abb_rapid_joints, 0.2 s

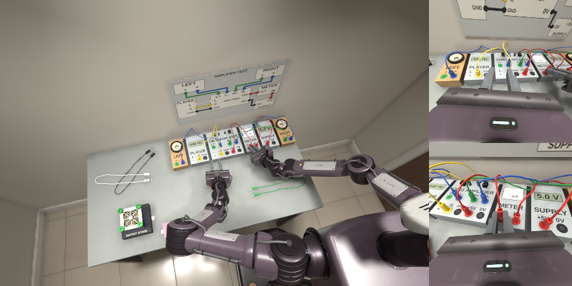R joints 58 -4 -120 50 9 -39 -77, 621 125 877, 82 29 -50, 34 -94 0, 11. L joints 57 68 -122 99 46 -25 -103, 531 339 956, 93 -5 -37, -5 -100 0, 27. Torso joints 873. Base. Camera 85 419 2067, 45 -7 -89, -15 -99 0
T_ROB_R: MoveAbsJ [58.0,-4.0,-120.0,49.9,8.9,-38.6,-76.6], vmax, fine, tool0;
T_ROB_R: g_MoveTo 10.6;
T_ROB_L: MoveAbsJ [57.3,68.0,-121.7,99.3,46.1,-25.5,-102.8], vmax, fine, tool0;
T_ROB_L: g_MoveTo 26.7;
Set_torso [872.7];
Set_base [0.0,0.0,0.0];

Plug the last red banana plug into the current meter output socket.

T_ROB_R: MoveAbsJ [57.7,-4.4,-119.9,48.9,8.6,-37.9,-76.5], vmax, fine, tool0;
T_ROB_R: g_MoveTo 0.0;
T_ROB_L: MoveAbsJ [57.3,68.0,-121.6,99.2,46.0,-25.5,-102.6], vmax, fine, tool0;
